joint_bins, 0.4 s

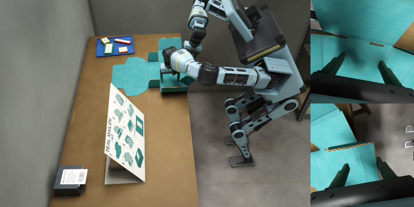R joints 140 35 -101 123 -95 81 -1, 462 -116 53, 29 0 -96, -96 0 -29, 70. L joints 135 10 -108 73 -73 79 -31, 582 33 15, 0 -1 -100, 100 0 0, 90. Torso joints 334. Base. Camera 658 1433 1323, 1 -68 -74, -100 2 -4

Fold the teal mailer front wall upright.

118 117 135 70 172 138 103 162 128 128 128 128 128 128 129 209 128 128 128 128
